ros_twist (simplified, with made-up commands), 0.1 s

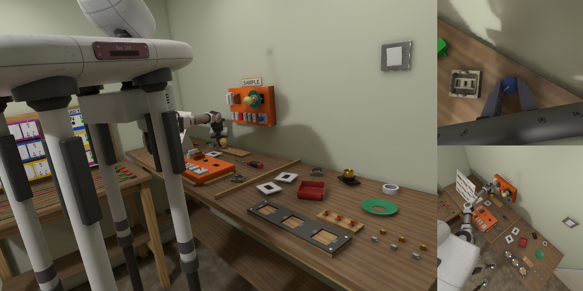R 995 248 20, 44 16 -88, 35 -94 0, 25. Base. Camera -395 -673 465, 80 54 -26, 53 -84 -13

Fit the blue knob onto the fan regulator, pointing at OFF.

twist: {linear: {x: -0.006, y: -0.008, z: 0.149}, angular: {x: 0.00, y: 0.00, z: 0.00}}
gripper: {position: 0.014}
cmd_vel: {linear: {x: 0.000, y: 0.000}, angular: {z: 0.00}}
